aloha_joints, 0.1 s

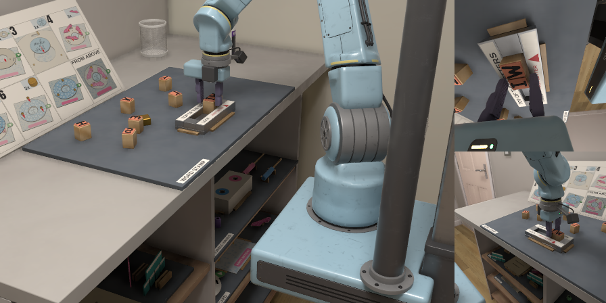R joints 57 24 45 122 -38 50 -99, 433 -143 54, 0 0 -100, -100 0 0, 38. Torso joints 535. Camera -181 1051 573, 40 -81 -44, -90 -44 0
[0.993, 0.423, 0.782, 2.137, -0.666, 0.870, -1.728, 0.53, 0.535]

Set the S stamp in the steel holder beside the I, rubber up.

[0.992, 0.373, 0.804, 2.104, -0.619, 0.945, -1.725, 0.53, 0.535]
